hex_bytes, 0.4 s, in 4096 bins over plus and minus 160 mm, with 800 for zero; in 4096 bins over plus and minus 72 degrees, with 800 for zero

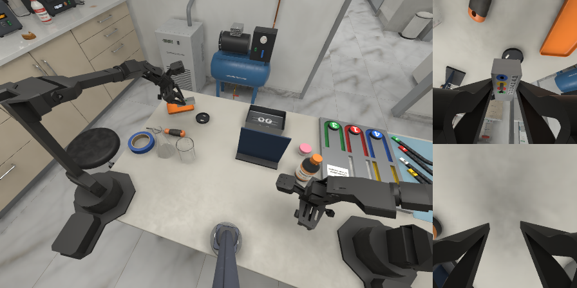R 276 596 165, 0 100 3, -51 2 -86, 43. L -143 506 604, 57 81 12, -26 4 96, 28. Camera 659, 0 81 59, 100 0 0

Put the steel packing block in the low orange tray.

80480080180080080059EA4AC9F87B7567FB71FBAC
